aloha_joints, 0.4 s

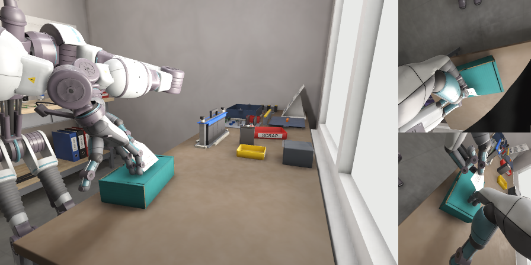R joints 121 41 -113 106 99 -45 -44, 672 -69 97, 22 -17 -96, -14 97 -20, 119, tips 22 -29 142, 30 145 143, 6 146 144. L joints 97 36 -86 132 47 -96 -58, 587 61 151, 83 31 -46, 32 40 86, 0, tips 19 -50 152, 26 -62 154, 9 -56 79. Torso joints 469. Base. Camera 1136 -409 364, -50 83 -26, 86 52 0
[1.685, 0.628, -1.506, 2.302, 0.817, -1.684, -1.005, 0.00, 0.019, -0.050, 0.152, 0.026, -0.062, 0.154, 0.009, -0.056, 0.079, 2.109, 0.709, -1.974, 1.847, 1.730, -0.778, -0.765, 1.00, 0.022, -0.029, 0.142, 0.030, 0.145, 0.143, 0.006, 0.146, 0.144, 0.469, 0.000, 0.000, 0.000]

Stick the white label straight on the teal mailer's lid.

[1.646, 0.702, -1.482, 2.317, 0.772, -1.579, -0.996, 0.00, 0.032, -0.081, 0.137, 0.032, -0.031, 0.138, 0.009, -0.056, 0.079, 2.118, 0.689, -1.992, 1.846, 1.697, -0.789, -0.732, 1.00, 0.021, -0.029, 0.142, 0.032, 0.147, 0.143, 0.006, 0.146, 0.144, 0.469, 0.000, 0.000, 0.000]
